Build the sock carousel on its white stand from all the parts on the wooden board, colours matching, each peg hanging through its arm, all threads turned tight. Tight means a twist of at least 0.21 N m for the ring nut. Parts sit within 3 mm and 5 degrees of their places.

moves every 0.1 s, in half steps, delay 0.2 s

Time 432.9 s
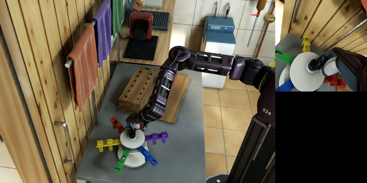C540 R498735457499600499416500555000t512540600i519547603m505542602r491536547l482535543e547666502

R497500492500544500500t503514493m499492496e496470441
R497500492500544500500t501495504i501506502m501500503r500498508l501498507e497474440
R499500491500536500500e499480451
R499500491t500496504i501505502
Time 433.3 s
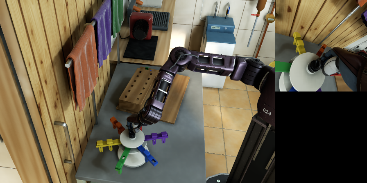C540 R498735457500600499436500577000t512541600i519546603m505542603r491536547l482535543e545661492

Rt502501499i500497499m500497498
Rt503512494i499490497m499491495r500500498l500500498
R497504492500500500500t504521488i498486495m499486492
hold
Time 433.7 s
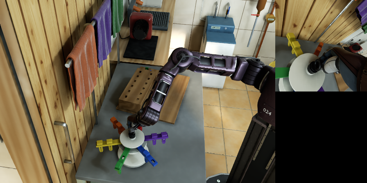C540 R498735457500600499446500584000t512541602i520548604m505543605r491534555l482533550e545658486

Rr500500498l501500498
R501500497m500488493r500500498
R499500498500500500500r500500498l501500498
Rr500500498l500500498
